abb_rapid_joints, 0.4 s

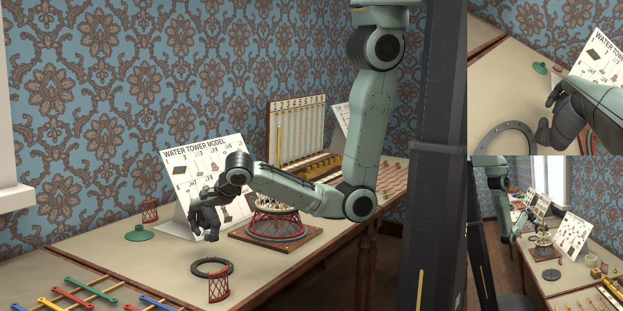R joints -50 -1 116 -35 -96 58, 437 259 816, 3 1 -100, 95 -30 2, 15, tips 22 33 129, 23 80 130, 8 52 90, -14 48 79. Torso joints 627. Base. Camera -400 1252 1348, 58 -78 -22, -80 -60 1
MoveAbsJ [-50.3,-1.1,115.8,-34.7,-95.6,58.4], vmax, fine, tool0;
g_MoveTo 14.5;
Set_thumb [22.1,32.6,128.7];
Set_index [23.2,80.3,130.3];
Set_middle [7.9,52.1,89.8];
Set_ring [-13.5,48.4,79.5];
Set_torso [626.9];
Set_base [0.0,0.0,0.0];

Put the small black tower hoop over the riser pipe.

MoveAbsJ [-55.2,0.0,109.6,-35.9,-96.5,66.1], vmax, fine, tool0;
Set_thumb [22.1,32.5,128.6];
Set_middle [7.9,52.0,89.8];
Set_ring [-13.5,48.4,79.4];
